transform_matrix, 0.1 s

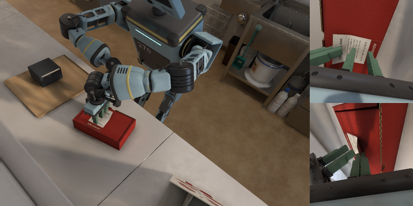R 511 88 85, 69 46 -56, -56 -16 -81, 0. L 566 109 93, 2 0 -100, 96 28 2, 28. Base. Camera 906 600 890, -56 -36 -75, -66 74 13
right matrix: 0.467 -0.556 0.688 0.511 -0.873 -0.164 0.460 0.088 -0.143 -0.815 -0.562 0.085; gripper: 0.000
left matrix: -0.275 0.961 0.019 0.566 0.961 0.275 0.000 0.109 -0.005 0.019 -1.000 0.093; gripper: 0.028
base: 0.000 0.000 0.000

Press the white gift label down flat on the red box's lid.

right matrix: 0.467 -0.557 0.686 0.510 -0.873 -0.166 0.459 0.089 -0.142 -0.814 -0.564 0.085
left matrix: -0.275 0.962 0.003 0.564 0.962 0.275 -0.008 0.109 -0.008 0.001 -1.000 0.080
